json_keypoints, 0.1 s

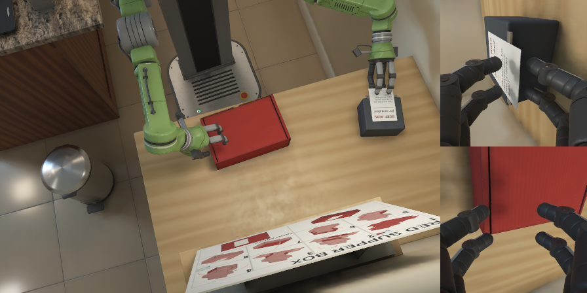R 585 -117 151, -5 47 -88, -9 88 47, 50, tips 18 -33 146, 18 33 147, -18 34 147, -18 -33 147. L 574 457 78, 86 -28 -43, -41 13 -90, 25, tips 19 21 146, 18 -20 147, -18 -20 147, -18 21 146. Base. Camera 948 -125 1253, -30 2 -95, 31 95 -8
{"right": {"points": [591.4, -173.2, 256.7, 588.3, -147.3, 134.4, 582.0, -86.1, 167.5], "thumb": [18.2, -32.6, 146.2], "index": [18.4, 33.2, 146.8], "middle": [-18.4, 33.5, 146.9], "ring": [-18.4, -32.7, 146.6]}, "left": {"points": [471.2, 490.1, 129.0, 565.2, 459.6, 57.4, 583.6, 453.7, 98.3], "thumb": [18.7, 20.8, 146.2], "index": [18.4, -20.5, 146.6], "middle": [-18.4, -20.5, 146.8], "ring": [-18.4, 20.9, 146.3]}, "base": [0.0, 0.0, 0.000]}

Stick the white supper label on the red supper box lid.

{"right": {"points": [592.5, -173.9, 256.0, 588.9, -144.5, 135.6, 583.4, -90.3, 165.0], "thumb": [18.2, -28.6, 146.2], "index": [18.4, 28.2, 146.8], "middle": [-18.4, 28.5, 146.9], "ring": [-18.4, -27.7, 146.6]}, "left": {"points": [471.5, 490.2, 128.9, 565.5, 459.7, 57.0, 584.0, 453.7, 98.2], "index": [18.4, -21.5, 146.8], "middle": [-18.4, -20.8, 146.9], "ring": [-18.4, 21.2, 146.4]}}
